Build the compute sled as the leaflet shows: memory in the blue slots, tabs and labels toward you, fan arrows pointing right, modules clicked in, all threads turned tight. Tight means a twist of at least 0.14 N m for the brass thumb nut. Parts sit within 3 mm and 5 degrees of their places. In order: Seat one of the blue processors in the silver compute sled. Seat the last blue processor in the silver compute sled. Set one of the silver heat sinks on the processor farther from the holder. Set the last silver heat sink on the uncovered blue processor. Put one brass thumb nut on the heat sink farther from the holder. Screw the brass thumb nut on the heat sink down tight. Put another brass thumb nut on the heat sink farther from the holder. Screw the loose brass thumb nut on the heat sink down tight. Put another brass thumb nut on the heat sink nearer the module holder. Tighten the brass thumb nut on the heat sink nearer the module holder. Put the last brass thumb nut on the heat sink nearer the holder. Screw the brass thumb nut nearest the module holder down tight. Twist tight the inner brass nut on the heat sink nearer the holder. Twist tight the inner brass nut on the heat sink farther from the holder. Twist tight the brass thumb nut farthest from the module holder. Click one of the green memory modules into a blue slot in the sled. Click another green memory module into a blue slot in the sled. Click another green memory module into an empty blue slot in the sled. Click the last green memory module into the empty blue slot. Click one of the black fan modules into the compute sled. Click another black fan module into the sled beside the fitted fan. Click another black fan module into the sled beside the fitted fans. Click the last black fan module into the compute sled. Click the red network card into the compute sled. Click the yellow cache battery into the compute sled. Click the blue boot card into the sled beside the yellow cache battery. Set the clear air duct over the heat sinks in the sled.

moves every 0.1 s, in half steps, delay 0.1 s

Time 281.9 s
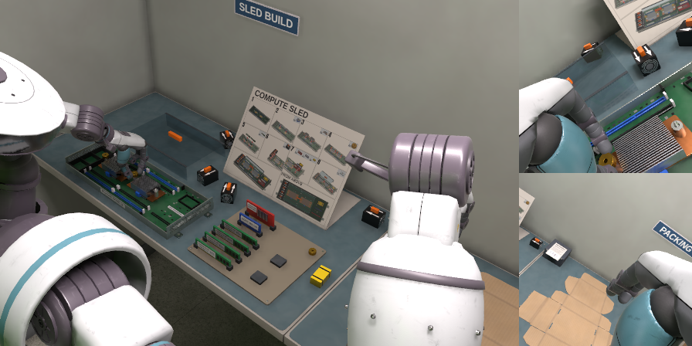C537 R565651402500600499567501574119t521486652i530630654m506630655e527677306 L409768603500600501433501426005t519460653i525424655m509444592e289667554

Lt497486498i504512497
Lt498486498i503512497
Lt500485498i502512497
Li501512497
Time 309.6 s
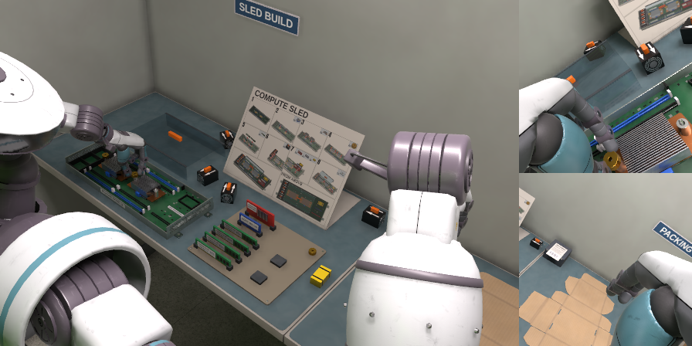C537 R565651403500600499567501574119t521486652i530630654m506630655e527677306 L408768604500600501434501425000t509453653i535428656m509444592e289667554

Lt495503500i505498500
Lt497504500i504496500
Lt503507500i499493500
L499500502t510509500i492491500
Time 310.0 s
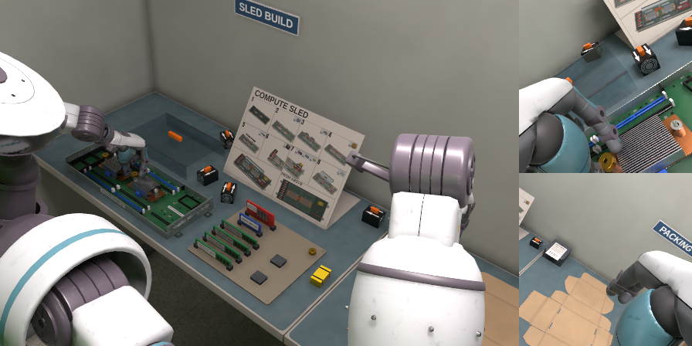C537 R565651402500600499567501574119t521486652i530630654m506630655e527677306 L409768602500600501433501426000t504455653i539429655m509444592e290667554

Lt515509500i487491500
Lt513505500i487496500
Lt508499499i492502499
Lt504491499i497509499
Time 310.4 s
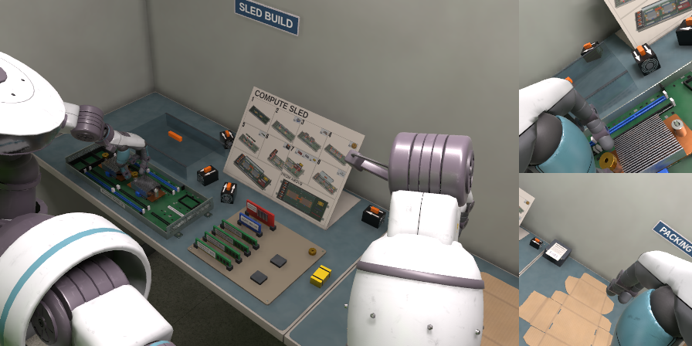C537 R565651402500600499567501574119t521486652i530630654m506630655e527677306 L409768603500600501433501426012t518464653i527419655m509444592e289667554

Lt503487498i501513498
Lt499489498i502512498
hold
Lt497489497i503511497
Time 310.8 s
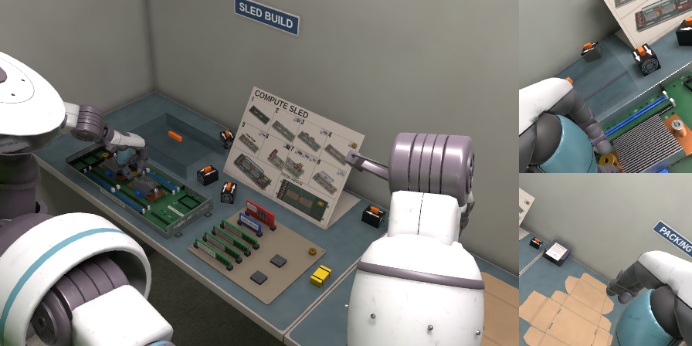C537 R565651402500600499567501574119t521486652i530630654m506630655e527677306 L409768603500600501433501426005t521460653i524424655m509444592e289667554

Lt496489498i504511497
Lt495487498i505512497
Lt495487498i505513497
Lt495486497i504514496
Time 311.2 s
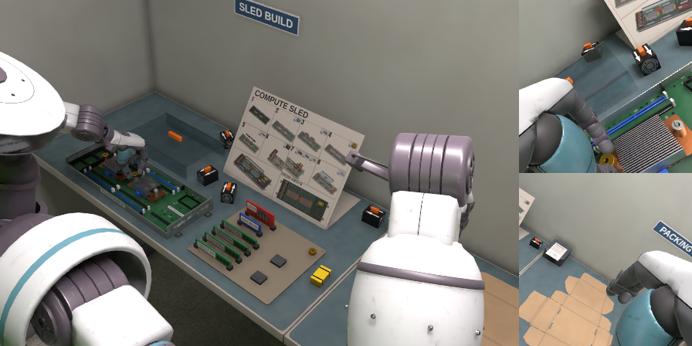C537 R565651402500600499567501574119t521486652i530630654m506630655e527677306 L409768602500600501433501426004t518459654i529425655m509444592e289667554

Lt496485497i503513496
Lt497485497i501511497
Lt491496499i504499501
Lt489498498i505496501
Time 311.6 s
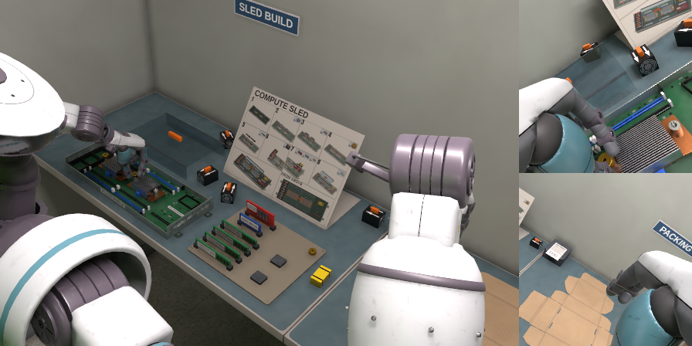C537 R565651401500600499567501574119t521486652i530630654m506630655e527677306 L409767602500600500433500426000t515457654i535433654m509444592e289667554

Lt490499499i505494501
Lt498503499i501494500
Lt507507500i495492500
L501498498t513509499i488491500
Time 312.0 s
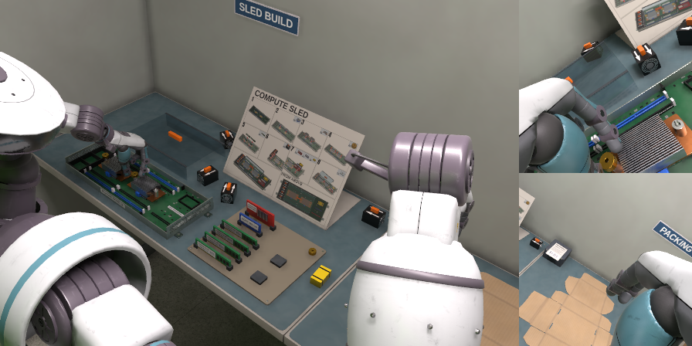C537 R565651402500600499567501574119t521486652i530630654m506630655e527677306 L409768603500600500433500426000t504456653i539428655m509444592e289667554

Lt515508500i487493500
Lt510502500i490499500
Lt506494499i496506499
Lt503488498i500512498
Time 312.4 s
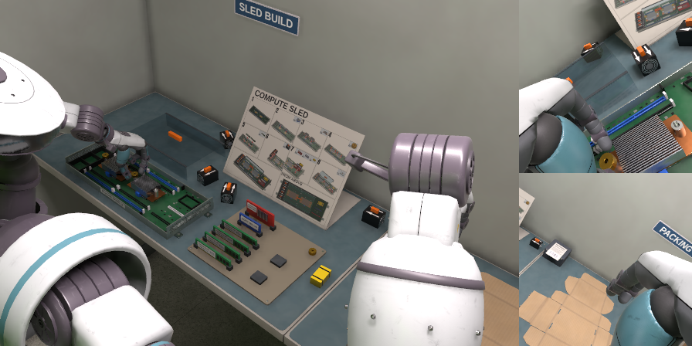C537 R565651402500600499567501574119t521486652i530630654m506630655e527677306 L409768602500600501433501426013t520465653i525419655m509444592e289667554

Lt502487498i501513498
Lt499489498i502511498
Lt498489497
Lt497489497i504511497
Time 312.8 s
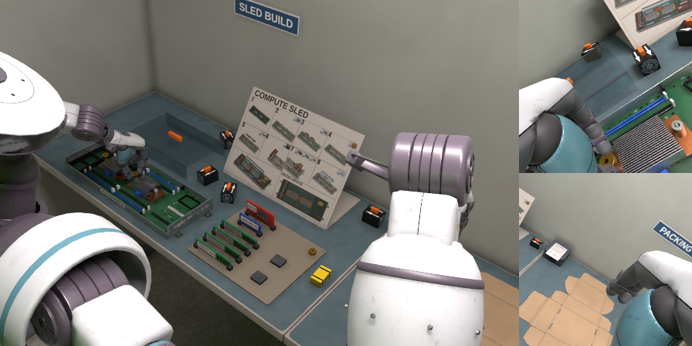C537 R565651402500600499567501574119t521486652i530630654m506630655e527677306 L409768603500600501433501426005t521460653i524424655m509444592e289667554

Lt496488497i505511496
Lt495487497i505512496
Lt495486498i505513497
Lt496485498i503512498
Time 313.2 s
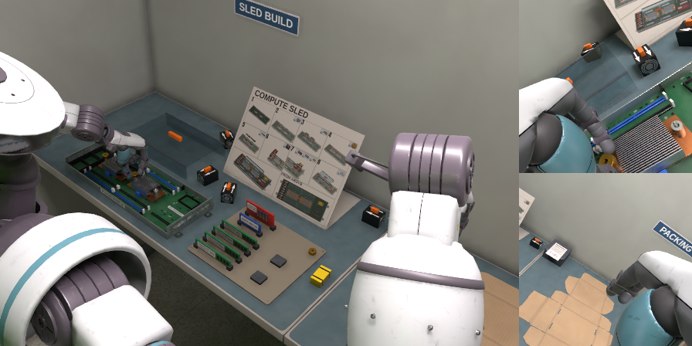C537 R565651402500600499567501574119t521486652i530630654m506630655e527677306 L409768602500600500433501426003t518459653i530427654m509444592e289667554

Lt496485498i501510498
Li500508497
Lt490498498i505496501
Lt488500498i507492502
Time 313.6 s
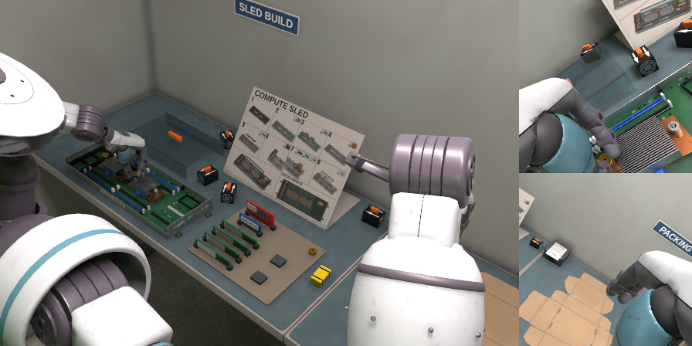C537 R565651401500600499567501574119t521486652i530630654m506630655e527677306 L409767601500600500433500426000t515456655i534436653m509444592e289667554

Lt491501498i505490502
Lt501505500i498491501
Lt510508500i490491500
Lt515508500i486492500
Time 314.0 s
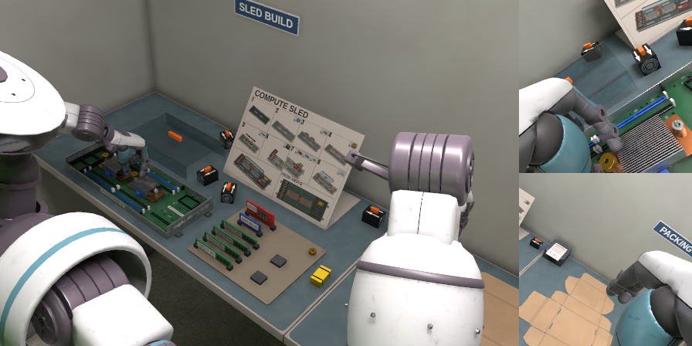C537 R565651402500600499567501574119t521486652i530630654m506630655e527677306 L409768603500600500433500426001t505457653i539427655m509444592e289667554

Lt513505500i488496500
Lt508498499i494503499
Lt504490498i499510498
Lt502487497i501513497
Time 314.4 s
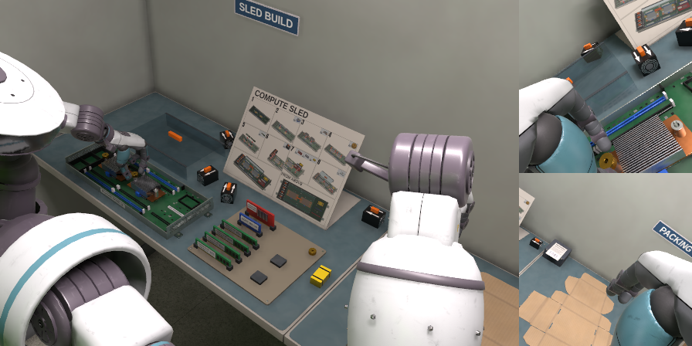C537 R565651402500600499567501574119t521486652i530630654m506630655e527677306 L409768602500600501433501426011t521464653i524420655m509444592e289667554

Lt499489498i501511498
hold
Lt498490498i502510498
Li503510497
Lt498489497i504511497
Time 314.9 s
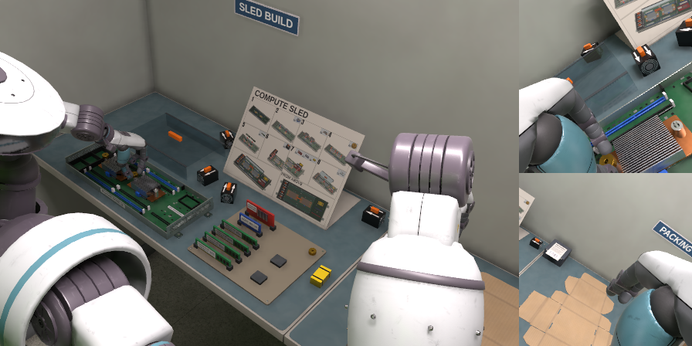C537 R565651402500600499567501574119t521486652i530630654m506630655e527677306 L409768602500600501433501426005t520460653i525424655m509444592e289667554

Lt497489497
hold
Lt497488497i502511496
hold
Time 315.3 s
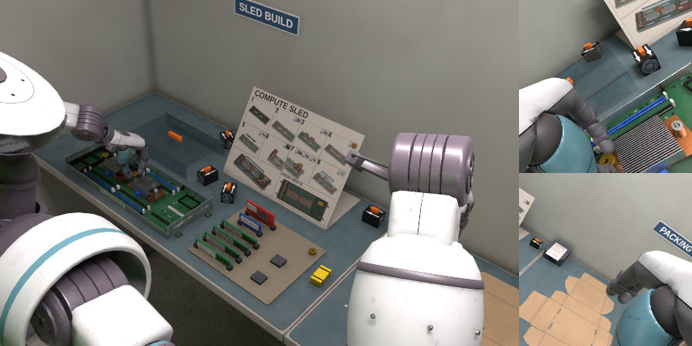C537 R565651402500600499567501574119t521486652i530630654m506630655e527677306 L409768602500600501433501425004t519459653i528425655m509444592e289667554

Lt495501500i502499500
L498502503t495504500i503495501
Lt495504500i503494501
Lt499504500i500495500
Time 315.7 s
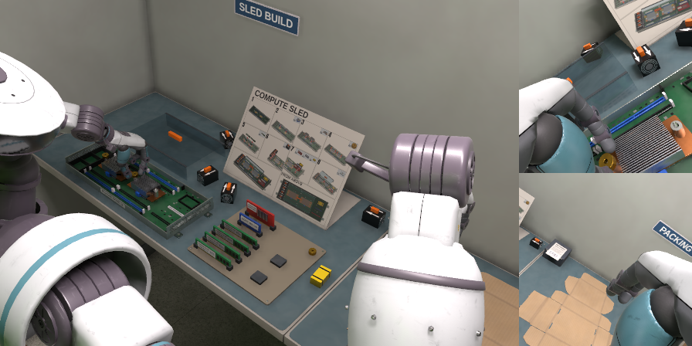C537 R565651402500600499567501574119t521486652i530630654m506630655e527677306 L409768602500600501433501426007t514461653i531423655m509444592e289667554

L500498500t504503500i496497500
Lt507503500i493497500
Lt507502500i493498500
Lt504498499i496502499
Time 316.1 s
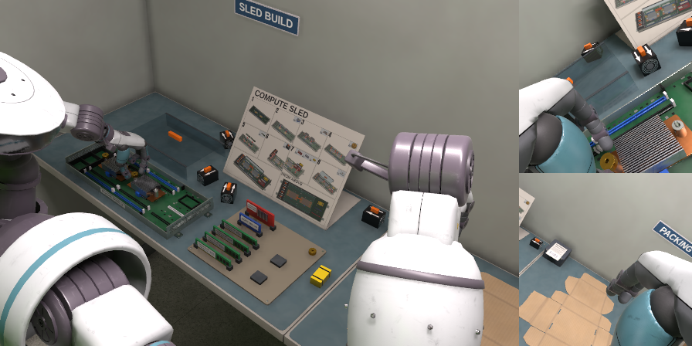C537 R565651402500600499567501574119t521486652i530630654m506630655e527677306 L409767603500600501433501426013t518465653i527419655m509444592e289667554

Lt503492499i499509499
Lt502487498i501513498
Lt499487498i501513498
hold
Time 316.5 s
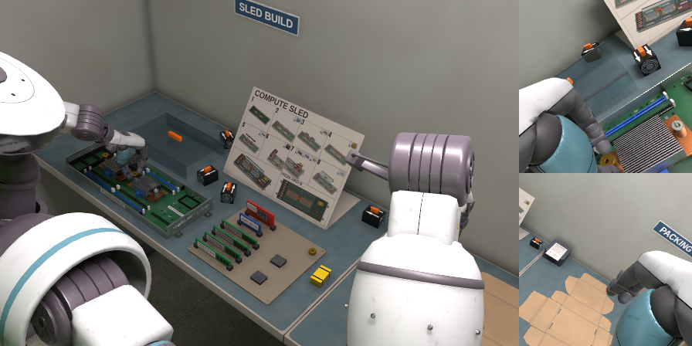C537 R565651402500600499567501574119t521486652i530630654m506630655e527677306 L409767603500600501433501426005t521460652i524424655m509444592e289667554

L500502500i502510497
hold
Lt499490497i503510497
hold
Lt498490497i503510497
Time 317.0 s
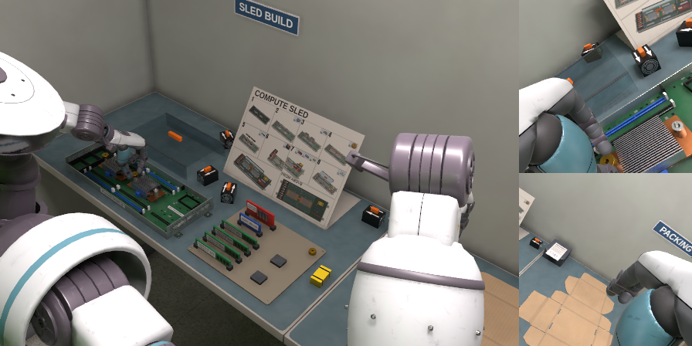C537 R565651402500600499567501574119t521486652i530630654m506630655e527677306 L409767603500600501433501426004t520459653i525425655m509444592e289667554

hold
hold
Lt497501500i501499500
Lt496504500i501496500
Lt496506500i502495500
